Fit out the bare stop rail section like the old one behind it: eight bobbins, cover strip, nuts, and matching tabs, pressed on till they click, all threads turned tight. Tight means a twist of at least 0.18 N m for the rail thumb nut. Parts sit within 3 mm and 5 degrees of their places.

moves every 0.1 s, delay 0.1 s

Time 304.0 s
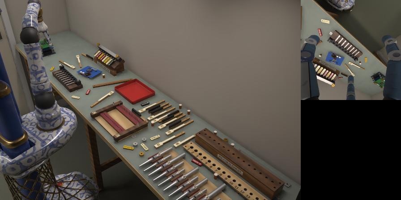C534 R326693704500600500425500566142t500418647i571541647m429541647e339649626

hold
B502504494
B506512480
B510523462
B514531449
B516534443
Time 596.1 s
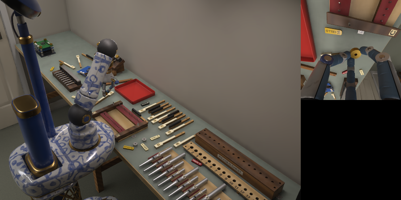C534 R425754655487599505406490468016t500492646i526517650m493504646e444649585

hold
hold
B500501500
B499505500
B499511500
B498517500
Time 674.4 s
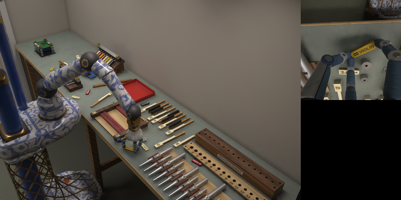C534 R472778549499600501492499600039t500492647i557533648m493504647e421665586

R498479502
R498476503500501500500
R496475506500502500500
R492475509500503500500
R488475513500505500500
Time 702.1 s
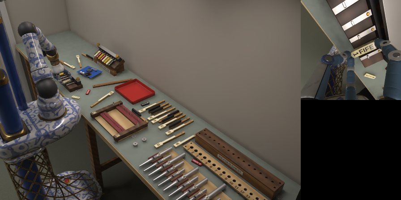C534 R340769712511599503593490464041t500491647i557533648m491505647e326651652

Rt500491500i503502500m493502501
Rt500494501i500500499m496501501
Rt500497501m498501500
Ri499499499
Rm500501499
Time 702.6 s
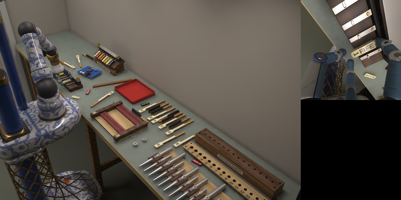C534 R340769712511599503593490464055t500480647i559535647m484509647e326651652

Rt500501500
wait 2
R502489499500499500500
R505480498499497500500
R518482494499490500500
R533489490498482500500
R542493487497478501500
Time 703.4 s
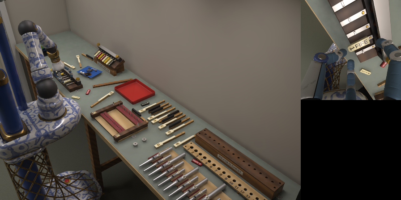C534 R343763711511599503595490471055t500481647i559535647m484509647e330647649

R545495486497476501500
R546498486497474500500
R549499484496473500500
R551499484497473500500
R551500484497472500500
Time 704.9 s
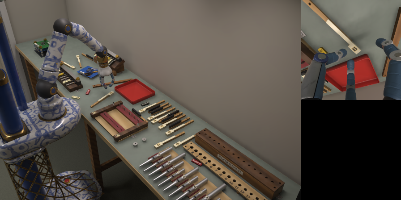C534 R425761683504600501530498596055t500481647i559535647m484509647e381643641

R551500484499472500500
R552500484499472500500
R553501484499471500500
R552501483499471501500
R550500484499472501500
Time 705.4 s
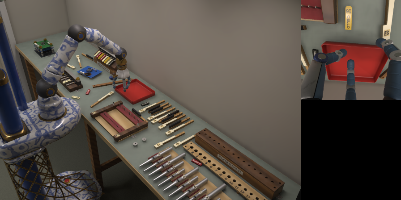C534 R454761674502600500475500597055t500481647i559535647m484509647e400651635

R550501485500473500500
R549502485500473500500
R546504486500475500500
R543506487500477500500
R538510488500479500500
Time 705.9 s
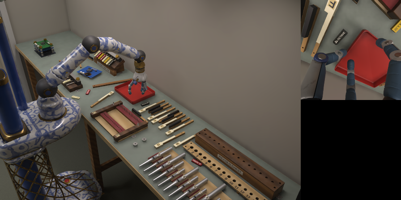C534 R481762665500600500431500572055t500481647i559535647m484509647e417665629

R525514492500486500500
R513516496500492500500
R505510499
hold
hold
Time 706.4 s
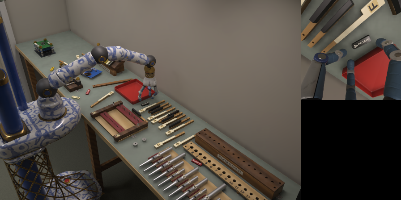C534 R493769661499600499416499554055t500481647i559535647m484509647e426677628

hold
R500500500
hold
Rt500511500i507504500m509495500
hold
hold
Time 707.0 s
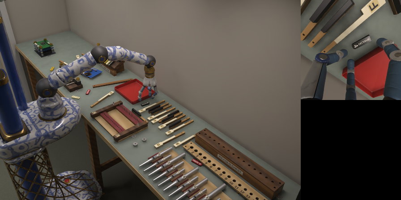C534 R493769661499600499416500554052t500486647i563537647m487508647e425677628

hold
hold
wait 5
R500508500
R500517500
R500520500
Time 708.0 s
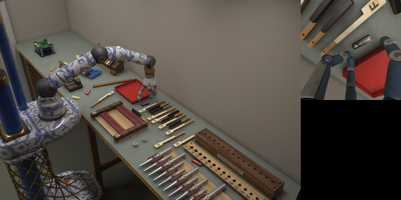C534 R493770661499600499416500554047t500492647i566539647m492505647e426678628

R500518500
R499514500501500500500
R500509500
R500505500
hold
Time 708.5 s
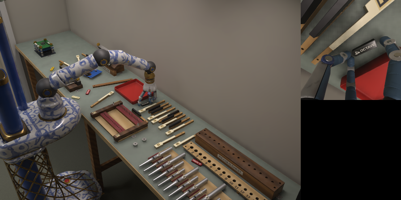C534 R493779661499600500416499554047t500492647i566539647m492505647e428682628

Rm501499500
Rt500501499m502498499
Ri498498500m503498499
Ri492495502
Ri492495502m503498499
Ri492495501
Ri494497500m503499498
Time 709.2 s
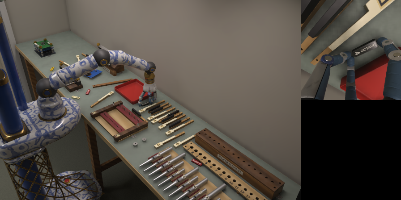C534 R493779661499600500416499554041t500492646i561535648m493504647e428682628

Ri494497500
Ri491495500m502500498
Ri489494501m501500500
Ri488493501
Rt500501501m501501501
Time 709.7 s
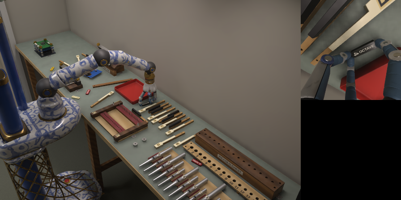C534 R493779661499600500416499554039t500492646i557533648m493504646e428682628

hold
Rm502502500
Rt500502499
R500500500m503502498
R500493500
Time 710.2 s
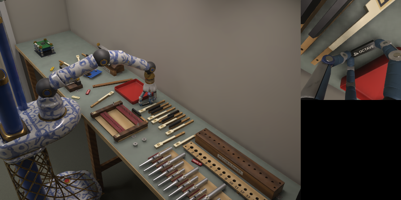C534 R493779661499600500416499554039t500492647i557533648m492504647e428682628

R500485499
R499480497500503499500t500500499m501500500
R498479494500506499500m502500500
R495479488500509500500t500501498
R494479482500514500500t500503498m504501500e489477495
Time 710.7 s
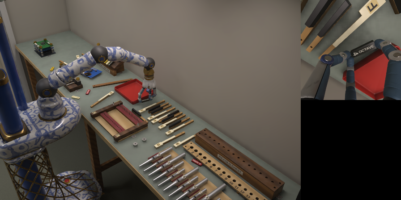C534 R492770659500600500420500559039t500491647i556533648m492503647e425677627

R492481476500519500500t500504498m505502499e487475493
R489484472500523500500t500505499m505503499
R488487466499527500500
R486490463500530500500
R485493460500533499500
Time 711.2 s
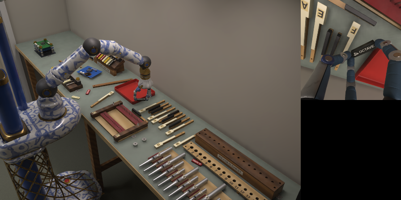C534 R487761644501600500452500587039t500492647i557533648m493504647e418663622

R484495456500535499500
R484497455500537500500
R484499455501537500500
R485499458501534500500
R486498464500529500500
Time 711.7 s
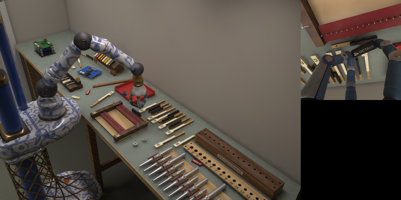C534 R477760620504600501518499598039t500492647i557533648m493504647e409651615

R490499474500521500500
R494500483500514500500
R497500491500507500500
hold
hold
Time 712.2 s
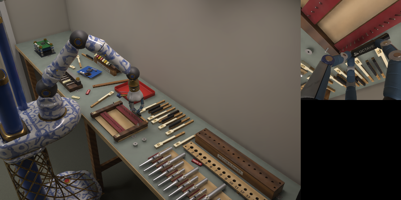C534 R473759609504600500547498588039t500492647i557533648m493504647e406648611

hold
B500501500
B500504500
B500508500
B500512500
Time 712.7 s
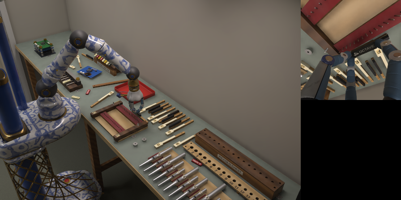C534 R473760610504600500546498589039t500492647i557533648m493504647e405648612

B500516500
R500499500500501500500 B500521500
B500525500
B500528499
R500500500 B500532499
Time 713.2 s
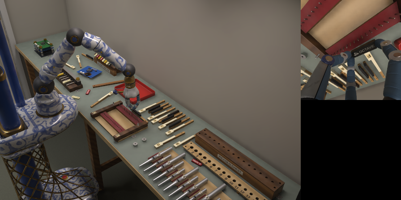C534 R466759619504600500547498588039t500492647i557533648m493504647e400648620

B499535500
B499539500
B500542500
B500545499
B500547499
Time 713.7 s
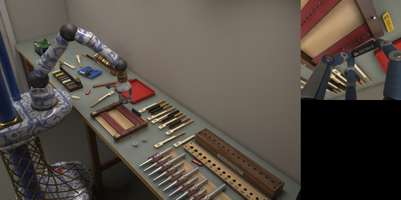C534 R454759636504600500547498588039t500492647i557533648m493504647e388648636

B500550499
B500552500
B499554500
B499556500
B500557499
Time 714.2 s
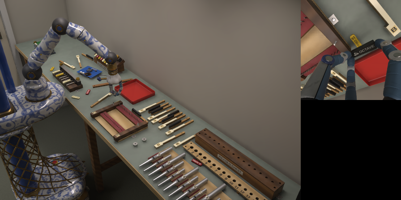C534 R437759658504600500547498588039t500492647i557533648m493504647e371648658

B500557499
B500558499
B499560500
B499560500
B500560499
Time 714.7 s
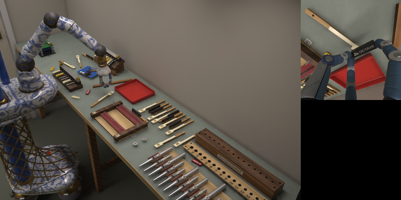C534 R418759684504600500547498588039t500492647i557533648m493504647e353648684

B500558499
B500558499
B499557500
B499556500
B500554499
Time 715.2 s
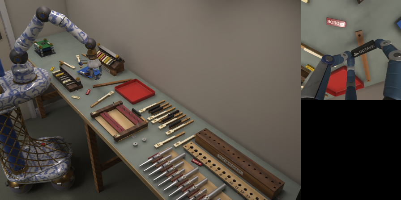C534 R399759710504600500548498588039t500492647i557533648m493504647e334648710

B500552499
B500550500
B500547500
B500544499
B499541499
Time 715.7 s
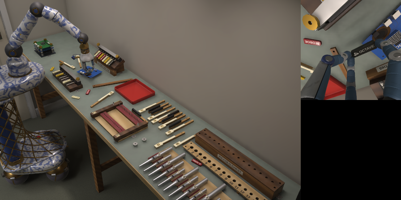C534 R383759732504600500548498588039t500492647i557533648m493504647e317648733

B499538500
B500535500
B500532500
B500529500
B500524500
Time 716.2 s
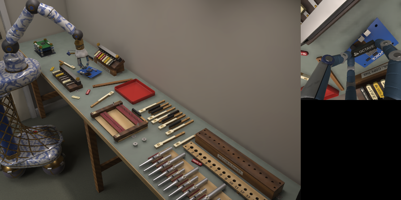C534 R371759748504600500548498588039t500492647i557533648m493504647e305648750

B500520499
B500516499
B500512500
B500508500
B500504500
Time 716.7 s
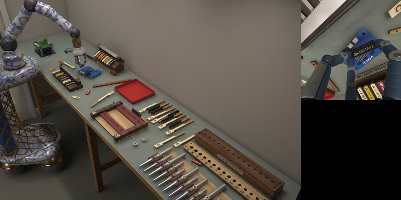C534 R366759755504600500548498588039t500492647i557533648m493504647e299648758

hold
hold
hold
R496497492500507500500
R492494482501515500500
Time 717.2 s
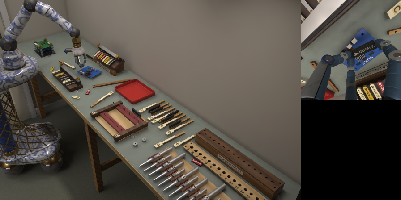C534 R365759755504600500549498587039t500492647i557533648m493505647e298648759

R488493470501524499500
R484496460502533499500
R481497454502539499500
R479499451502541500500
R479500451502541500500
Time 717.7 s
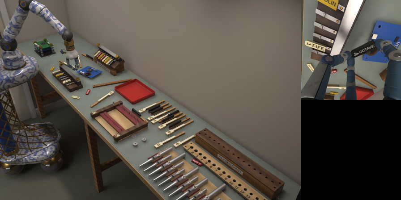C534 R357757736506600501589494546039t500492647i557533648m493505647e293644754

R480502453502540499500
R482503457502536499500
R484506461502533500500
R486511467502528500500
R489515473502522500500
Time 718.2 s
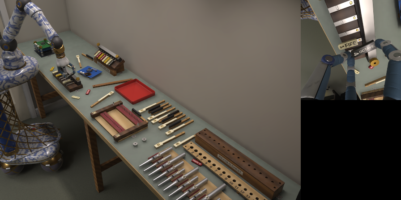C534 R346759712508600501597493477039t500492647i557533648m493505647e292643748

R493517484501513500500
R498517494500505500500
R499511499
hold
hold
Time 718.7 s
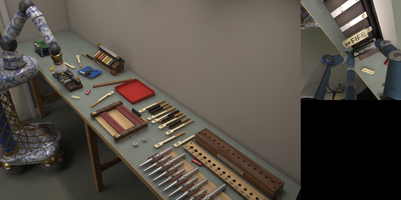C534 R344767706508600501592493461039t500492647i557533648m493505647e296646743

hold
hold
R500500499
R499501499500501500500
R498501498
R498501498
